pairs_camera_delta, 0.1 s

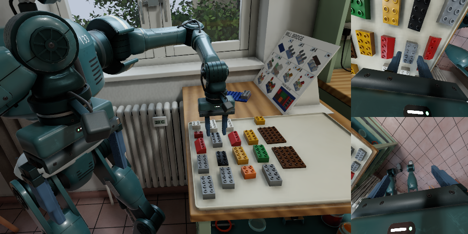R -126 102 342, 9 88 47, -53 44 -73, 110. L 138 49 764, 9 87 48, -100 9 4, 42. Base. Camera 1315, -9 -88 -47

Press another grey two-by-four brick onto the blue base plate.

R: position x=+0 y=+0 z=+0 | L: position x=+2 y=+16 z=+8 | base forward=+0 left=+0 turn_left=+0.0
